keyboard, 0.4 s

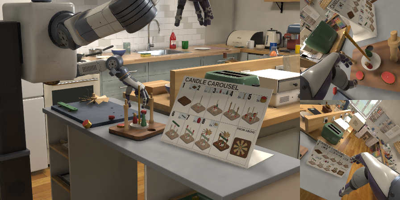R 137 58 1395, 0 100 0, 80 0 60, 96, tips 15 -12 123, 21 106 124, 4 106 125, -13 107 122, -28 104 102. L -64 458 1850, 0 100 2, -98 0 19, 50, tips 15 -14 124, 23 -79 125, 6 -79 125, -10 -40 66, -21 -39 59. Base. Camera 563, 0 23 97, 100 0 0

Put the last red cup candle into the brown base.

L> a8 f1 s2 i1 e2 z2 thumb 0 1 0 middle 0 -2 0
